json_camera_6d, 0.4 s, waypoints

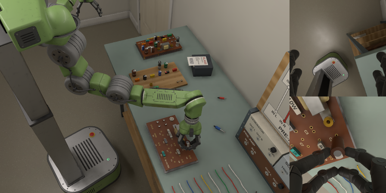R 195 222 1156, 0 81 58, 100 3 -4, 19, tips 19 -17 147, 18 18 146, -18 7 143, -18 -7 143. L -360 -541 1652, 0 63 78, 100 2 -2, 126, tips 18 74 147, 18 -74 147, -18 -74 147, -18 74 147. Base. Camera 1124, -1 -63 -77
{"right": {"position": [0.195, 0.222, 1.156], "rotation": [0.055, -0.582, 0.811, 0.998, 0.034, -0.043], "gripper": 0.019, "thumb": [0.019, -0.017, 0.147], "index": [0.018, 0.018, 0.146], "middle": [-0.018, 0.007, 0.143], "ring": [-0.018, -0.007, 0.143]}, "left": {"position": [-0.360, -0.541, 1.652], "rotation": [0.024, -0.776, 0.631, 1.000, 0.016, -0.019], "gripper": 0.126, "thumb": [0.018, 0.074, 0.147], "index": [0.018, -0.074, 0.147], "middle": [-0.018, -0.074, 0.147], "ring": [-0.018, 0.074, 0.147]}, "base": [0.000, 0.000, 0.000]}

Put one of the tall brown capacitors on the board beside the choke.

{"right": {"position": [0.195, 0.227, 1.161], "rotation": [0.040, -0.589, 0.807, 0.999, 0.032, -0.027], "gripper": 0.005, "thumb": [0.019, -0.008, 0.143], "index": [0.018, 0.004, 0.141], "middle": [-0.018, 0.004, 0.142], "ring": [-0.018, -0.004, 0.142]}, "left": {"position": [-0.360, -0.541, 1.651], "rotation": [0.024, -0.775, 0.631, 1.000, 0.015, -0.019], "gripper": 0.126, "thumb": [0.018, 0.074, 0.147], "index": [0.018, -0.074, 0.147], "middle": [-0.018, -0.074, 0.147], "ring": [-0.018, 0.074, 0.147]}, "base": [0.000, 0.000, 0.000]}
